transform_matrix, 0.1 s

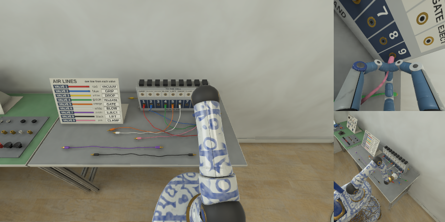R 644 -90 914, 98 1 -21, 11 -87 48, 0, tips 0 -7 132, 4 2 133, -8 4 132. Base. Head 0 48. Camera 19 151 1594, 67 0 -74, 0 -100 0
matrix: 0.175 0.107 0.979 0.644 0.493 -0.870 0.007 -0.090 0.852 0.481 -0.205 0.914; gripper: 0.000; thumb: 0.000 -0.007 0.132; index: 0.004 0.002 0.133; middle: -0.008 0.004 0.132
base: 0.000 0.000 0.000
head: -0.001 0.837

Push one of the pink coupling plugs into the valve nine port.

matrix: 0.176 0.108 0.978 0.646 0.493 -0.870 0.007 -0.090 0.852 0.481 -0.206 0.914; gripper: 0.027; thumb: 0.000 0.016 0.112; index: -0.022 -0.013 0.098; middle: 0.021 -0.012 0.099
head: -0.002 0.837
